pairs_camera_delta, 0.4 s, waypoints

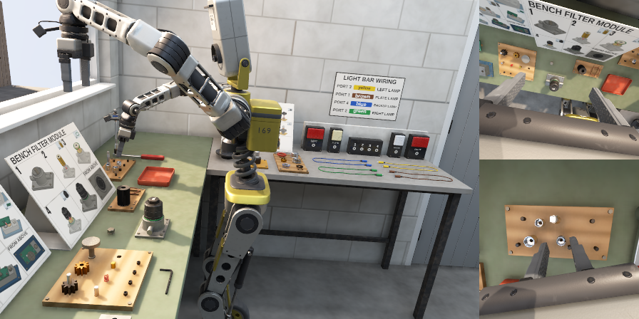R -535 -31 1577, -33 91 23, -27 -33 91, 36. L -448 -207 982, -9 94 32, -2 -32 95, 110. Base. Camera 605, 9 -94 -32

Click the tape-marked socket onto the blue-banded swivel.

R: position x=-5 y=+45 z=+17 rotation rx=+0.0 ry=+0.0 rz=+0.0 | L: position x=+0 y=+0 z=+0 | base forward=+0 left=+0 turn_left=+0.0
